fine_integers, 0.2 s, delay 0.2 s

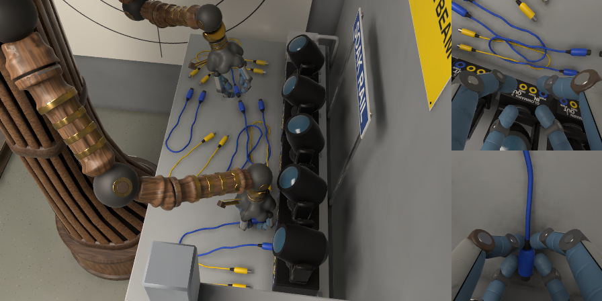R 668 -288 19, 0 0 -100, 50 87 0, 23, tips 0 -17 179, 18 1 178, 1 26 179, -28 -1 178. L 563 97 255, 34 -10 -94, -83 44 -35, 43, tips 0 32 179, 31 0 178, 0 -31 178, -31 0 179. Base. Camera 632 -955 1391, -5 57 -82, 99 12 2
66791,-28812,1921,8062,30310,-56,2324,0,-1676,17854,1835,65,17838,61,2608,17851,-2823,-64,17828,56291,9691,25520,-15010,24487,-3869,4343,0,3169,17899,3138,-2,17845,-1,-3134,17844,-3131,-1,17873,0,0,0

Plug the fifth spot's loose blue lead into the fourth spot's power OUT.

66851,-28793,2251,8063,30312,-54,581,0,-635,17353,488,-38,17095,-59,1169,17195,-1421,-18,17172,56266,9693,25534,-15014,24491,-3878,4325,0,3176,17898,3167,-2,17858,0,-3167,17858,-3201,-1,17851,13,0,0
